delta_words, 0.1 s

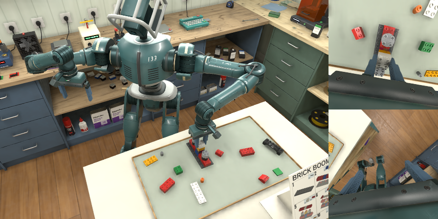R -398 673 808, 0 100 0, -98 0 18, 110. L 154 873 697, 1 100 -1, -92 0 -39, 31. Base. Camera 958, -1 68 73, 100 2 0

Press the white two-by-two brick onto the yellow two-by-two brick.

R near 1 tipaway 0 L right 1 down 1 tipleft 1 open 14 B500500500
